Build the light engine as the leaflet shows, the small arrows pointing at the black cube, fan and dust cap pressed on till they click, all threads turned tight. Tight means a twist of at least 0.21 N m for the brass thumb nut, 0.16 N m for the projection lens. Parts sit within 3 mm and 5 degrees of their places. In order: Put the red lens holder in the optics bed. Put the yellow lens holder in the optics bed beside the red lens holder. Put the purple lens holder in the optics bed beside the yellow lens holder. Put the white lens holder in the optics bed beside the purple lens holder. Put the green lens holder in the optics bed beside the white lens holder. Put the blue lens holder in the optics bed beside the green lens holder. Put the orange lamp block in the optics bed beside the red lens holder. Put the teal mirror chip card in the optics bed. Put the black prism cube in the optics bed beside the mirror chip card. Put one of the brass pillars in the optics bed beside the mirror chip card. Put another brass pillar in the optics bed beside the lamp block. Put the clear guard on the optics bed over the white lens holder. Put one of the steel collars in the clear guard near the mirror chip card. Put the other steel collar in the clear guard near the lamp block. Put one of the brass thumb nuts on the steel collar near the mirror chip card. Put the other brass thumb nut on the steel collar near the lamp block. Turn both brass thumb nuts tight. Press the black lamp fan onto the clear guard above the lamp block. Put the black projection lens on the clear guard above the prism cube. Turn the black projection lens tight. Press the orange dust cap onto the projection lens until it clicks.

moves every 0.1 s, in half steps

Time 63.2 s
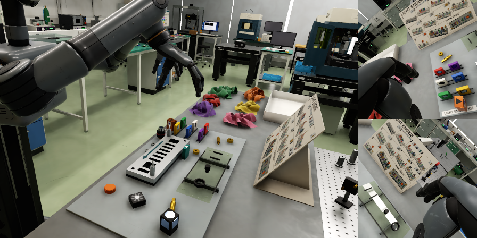C523 R505551428500600500600500492096t517487622i529606624m506607625r482607621e429539365 L491566534499600500400499508096t517513622i529394623m506393625r482393621e411570584

hold
R500494500 L500494500
R500480500e500482500 L500480500e500482500
R500468500e500466500 L500468500e498466500
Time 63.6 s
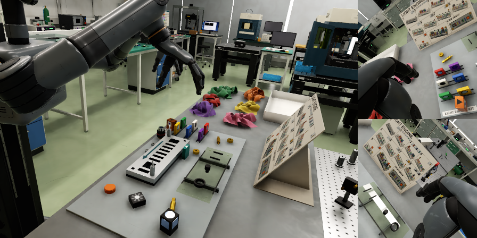C523 R505548428500600500600500492096t517487622i529606624m506607625r482607621e430537365 L491563534499600500400499508096t517513622i529394623m506393625r482393621e411569584

R498464500e500462498 L498464500e498462500
R498476500e500476498 L498476500e500476500
hold
hold
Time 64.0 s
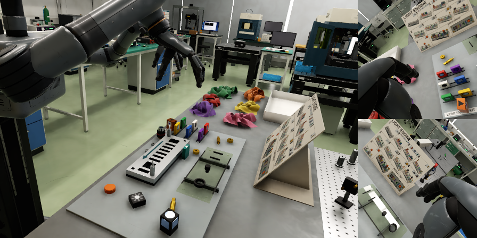C523 R505544428500600500600500492096t517487622i529606624m506607625r482607621e430532365 L491559534499600500400499508096t517513622i529394623m506393625r482393621e411563584

hold
hold
hold
B500500501
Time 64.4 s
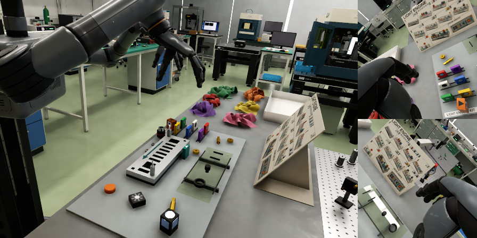C523 R505544428500600500600500492096t517487622i529606624m506607625r482607621e430532365 L491559534499600500400499508096t517513622i529394623m506393625r482393621e411563584

B500500507
R500500500 B499500516
B499500528
B498500537
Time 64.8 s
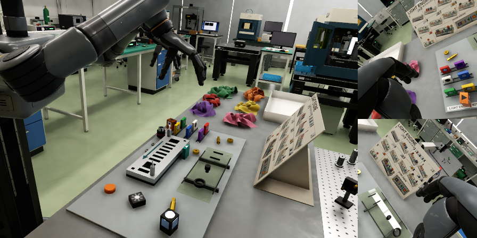C523 R507544436500600500600500498096t517487622i529606624m506607625r482607621e433532368 L487559541499600500400499503096t517513622i529394623m506393625r482393621e406563586

R498498504 L496500504 B498500546
R498500504 B498500553
L498498502 B497500560
R500500502 B497500566
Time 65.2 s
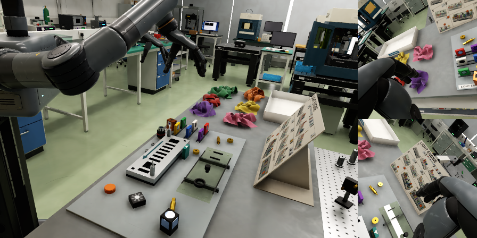C523 R508544462500600500599500514096t517487622i529606624m506607625r482607621e447532381 L471559562499600500401499486096t517513622i529394623m506393625r482393621e385563592

B497500571
L498500502 B496500575
B496500580
B496500582
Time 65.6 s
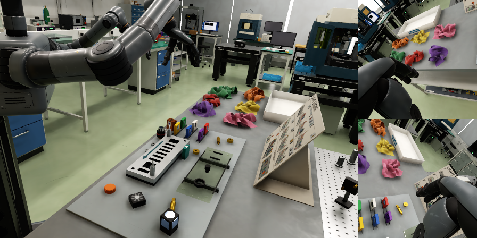C523 R505544492500600500594500533096t517487622i529606624m506607625r482607621e461532403 L449559582499600499405499467096t517513622i529394623m506393625r482393621e355563596

B496500583
R500500500 B496500583
B497500582
B497500579
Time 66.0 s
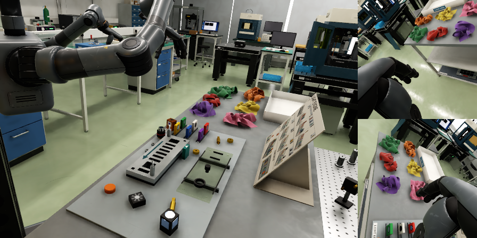C523 R490544531500600500582500558096t517487622i529606624m506607625r482607621e472532431 L412559603500600499418499443096t517513622i529394623m506393625r482393621e322563592

B496500575
B496500570
B497500565
R500498497 B497500558
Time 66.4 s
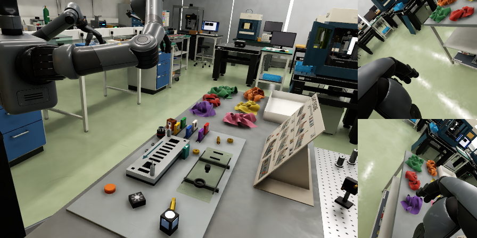C523 R473544557500600500568500573096t517487622i529606623m506607625r482607621e476532456 L381559612500600499431499427096t517513622i529394623m506393625r482393621e295563581

B498500550
B498500541
R503500497 L503500497 B498500532
B499500523
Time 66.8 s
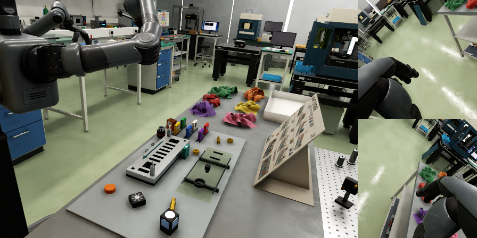C523 R460544570500600500559500581096t517487622i529606623m506607625r482607621e475532472 L363559614500600499440499420096t517513622i529394623m506393625r482393621e280564573

L503498498 B500500514
R503500498 B501500504
L504500502 B509500495
B522500488
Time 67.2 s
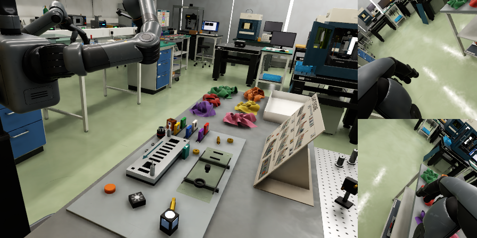C523 R460543572500600500558499581096t517487622i529606624m506607625r482607621e476532475 L363558615500600500441500419096t517513622i529394623m506393625r482393621e278563572

B536499482
B546499476
R510508507 L509506508 B554498473
R507504502 B558498472
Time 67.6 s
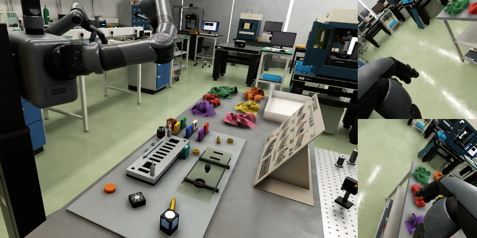C523 R482544581500600500564500577096t517487622i529606623m506607625r482607621e487532482 L387559631500600499435499424096t517513622i529394623m506393625r482393621e296563591

L502498496 B559498473
B555499476
L499498499 B548499479
B538499483
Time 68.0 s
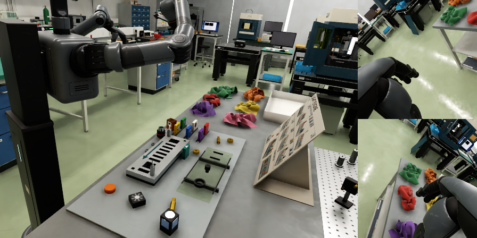C523 R504545590500600500569500572096t517487622i529606623m506607625r482607621e503532490 L414559646499600499430499428096t517513622i529394623m506393625r482393621e321563614

R494496497 L494496497 B526499489
B511500496
B502500497
L490496493 B499500491
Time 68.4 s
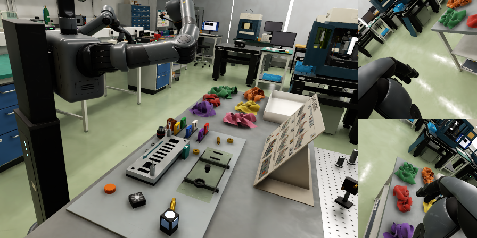C523 R508544590500600500571500571096t517487622i529606623m506607625r482607621e507532492 L419559648500600499429499430096t517513622i529394623m506393625r482393621e329563620

B499500481
R506502500 B499500471
B499500462
R504502496 L505500497 B499500455
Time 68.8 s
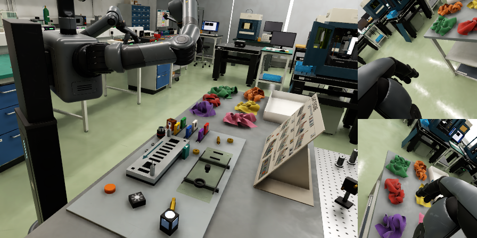C523 R516544578500600500577500564096t517487622i529606623m506607625r482607621e506532482 L432559644500600499423499436096t517513622i529394623m506393625r482393621e337563623

B499500449
B499500443
L500498500 B499500437
R503500499 B499500432
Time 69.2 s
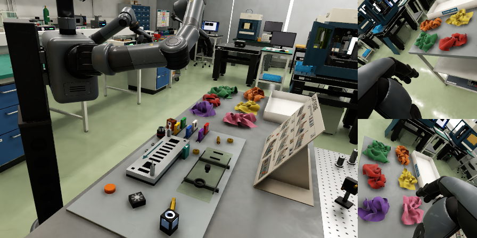C523 R525544557500600500586500552096t517487622i529606623m506607625r482607621e501532461 L452559635500600499414499449096t517513622i529394623m506393625r482393621e358563629

L503500499 B498500427
B498500422
R497498497 B498500419
L499498497 B498500417
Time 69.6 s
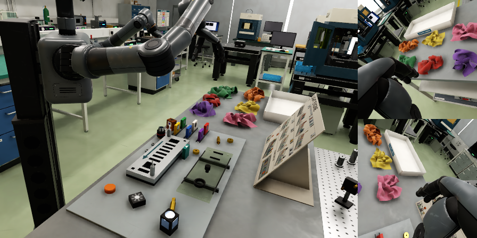C523 R533544523500600500595500531096t517487622i529606623m506607625r482607621e488532435 L480559615499600499405499469096t517513622i529394623m506393625r482393621e387563631

B498500416
B499500415
B499500416
B498500417
